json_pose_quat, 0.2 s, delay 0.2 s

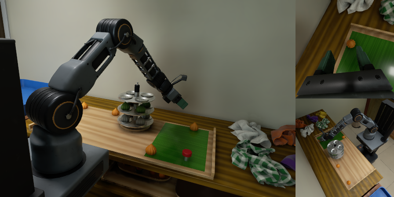R 618 -270 154, 37 -68 -64, -87 -48 0, 57. Base. Camera -344 -404 466, 91 30 -30, 33 -94 7
{"arm": {"position": [0.618, -0.270, 0.154], "rotation": [0.218, 0.780, -0.459, 0.366], "gripper": 0.057}, "base": [0.000, 0.000, 0.000]}

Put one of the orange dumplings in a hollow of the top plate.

{"arm": {"position": [0.634, -0.341, 0.102], "rotation": [0.211, 0.777, -0.496, 0.324]}}
